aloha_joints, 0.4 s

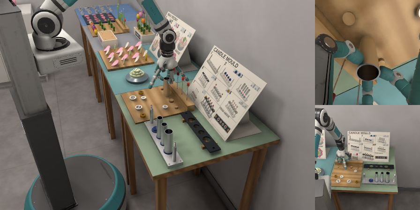R joints 21 45 104 0 31 -100, 549 -183 87, 0 0 -100, 18 98 0, 30, tips 0 -23 132, 107 -35 134, 14 19 132, -14 18 132, -104 -34 137. Torso joints 785. Camera -177 -1219 799, 45 69 -56, 84 -54 0
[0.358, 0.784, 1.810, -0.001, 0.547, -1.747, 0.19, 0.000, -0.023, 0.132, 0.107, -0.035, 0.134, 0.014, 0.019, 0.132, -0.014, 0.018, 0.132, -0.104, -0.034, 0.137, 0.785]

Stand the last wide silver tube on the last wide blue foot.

[0.400, 0.625, 1.868, -0.002, 0.648, -1.690, 0.09, 0.000, -0.017, 0.130, 0.098, -0.032, 0.141, 0.012, 0.015, 0.130, -0.012, 0.015, 0.130, -0.098, -0.032, 0.141, 0.785]
